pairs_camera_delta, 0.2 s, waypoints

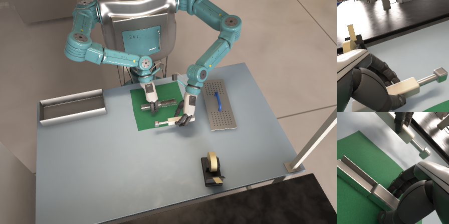R -72 -33 1363, 2 54 84, 22 82 -53, 38, tips 15 20 124, 22 72 125, 4 73 125. L 39 34 1243, -48 59 65, -23 -80 56, 19, tips 14 -28 124, 21 -61 125, 4 -62 125. Base. Camera 1935, -1 -57 -82

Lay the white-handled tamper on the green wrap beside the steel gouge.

R: position x=+0 y=-1 z=-1 grip=+1 thumb thumb_x=+0 thumb_y=+0 thumb_z=+0 index index_x=+0 index_y=+1 index_z=+0 middle middle_x=+0 middle_y=+1 middle_z=+0 | L: position x=+0 y=+0 z=+0 grip=-15 thumb thumb_x=+2 thumb_y=-21 thumb_z=-7 index index_x=-1 index_y=+14 index_z=-5 middle middle_x=+1 middle_y=+8 middle_z=-3
